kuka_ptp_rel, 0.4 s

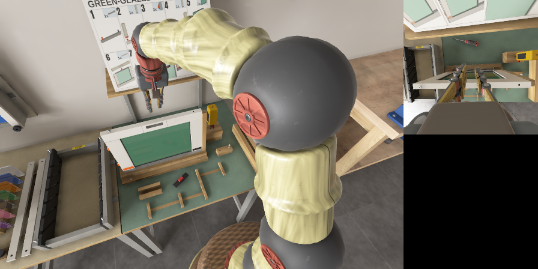R joints -14 6 12 93 2 54 15, 623 157 360, 25 9 -97, -1 -100 -9, 23. Torso joints 166. Base. Head -19 52. Camera 48 169 870, 58 -20 -79, -32 -95 0

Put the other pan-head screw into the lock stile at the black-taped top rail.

PTP_REL {A1 10.14, A2 1.34, A3 0.96, A4 -0.48, A5 4.63, A6 -0.17, A7 -11.99}
